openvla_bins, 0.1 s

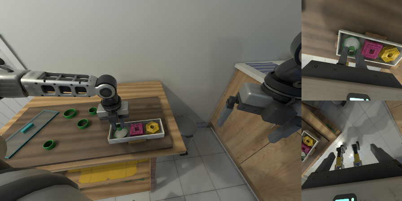R 253 76 296, 0 75 66, 92 26 -30, 110. L -142 113 494, 0 75 66, 99 -9 11, 23. Base. Camera 1292, 0 -75 -66

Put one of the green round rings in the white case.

128 128 128 128 128 128 255 128 128 128 128 129 129 42 128 128 128
